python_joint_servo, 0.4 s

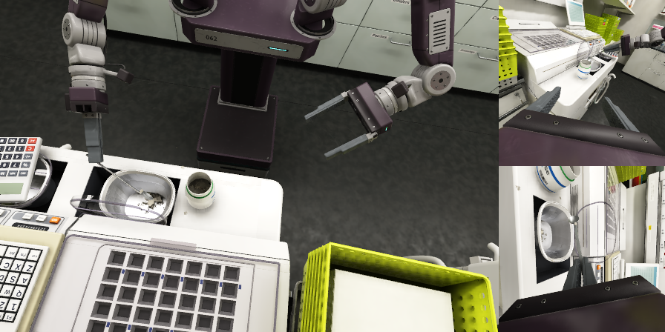R joints 24 35 107 114 33 -54, 620 -290 126, 83 18 -52, 49 21 85, 7. L joints 33 35 100 66 74 48, 498 201 162, 42 -78 -47, -88 -47 1, 94. Torso joints 596. Camera 868 19 737, -42 4 -91, -12 99 10
right.servo_j([0.412, 0.603, 1.867, 1.986, 0.572, -0.948])
right.gripper.move(0.007)
left.servo_j([0.584, 0.609, 1.740, 1.153, 1.299, 0.832])
left.gripper.move(0.094)
torso.move(0.596)

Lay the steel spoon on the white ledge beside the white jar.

right.servo_j([0.311, 0.480, 1.891, 1.753, 0.402, -0.360])
right.gripper.move(0.000)
